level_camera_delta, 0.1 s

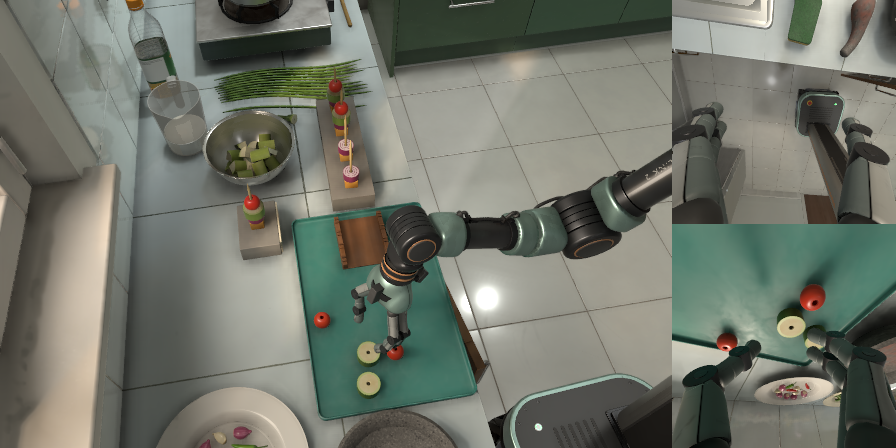R 38 935 407, -26 93 -26, 62 -5 -79, 51, tips 0 -34 145, 12 34 146, -12 33 147. L 362 736 -132, 0 100 0, -23 0 97, 126, tips 0 75 145, 12 -74 147, -12 -74 147. Base. Camera 1014, -2 82 57, 100 3 0

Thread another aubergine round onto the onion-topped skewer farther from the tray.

R499517481499497500501t500500500i500500500m500500500 L500500500 B500500500
